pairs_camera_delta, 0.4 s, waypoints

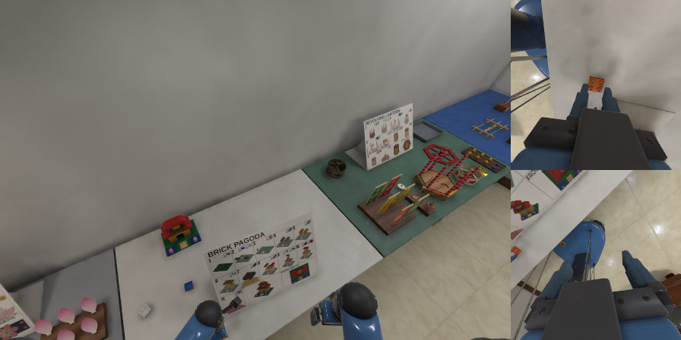R 221 438 649, 0 68 73, 100 2 -2, 94. L -129 556 780, 0 68 73, -45 -65 61, 28. Base. Camera 991, 0 -68 -73

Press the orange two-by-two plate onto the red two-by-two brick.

R: position x=+0 y=+0 z=+0 | L: position x=+0 y=+10 z=+9 | base forward=+0 left=+0 turn_left=+0.0
